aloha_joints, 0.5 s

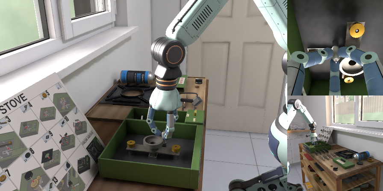R joints -32 22 104 -9 43 -22, 396 258 74, 4 2 -100, 49 87 3, 11, tips 0 -12 145, 12 7 146, -13 7 146. Torso joints 167. Base. Camera 267 1000 497, 23 -90 -37, -97 -24 -3
[-0.563, 0.376, 1.822, -0.160, 0.747, -0.385, 0.08, 0.000, -0.012, 0.145, 0.012, 0.007, 0.146, -0.013, 0.007, 0.146, 0.167, 0.000, 0.000, 0.000]

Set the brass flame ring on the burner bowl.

[-0.568, 0.339, 1.806, -0.153, 0.800, -0.391, 0.08, 0.000, -0.012, 0.145, 0.012, 0.007, 0.145, -0.012, 0.006, 0.145, 0.167, 0.000, 0.000, 0.000]
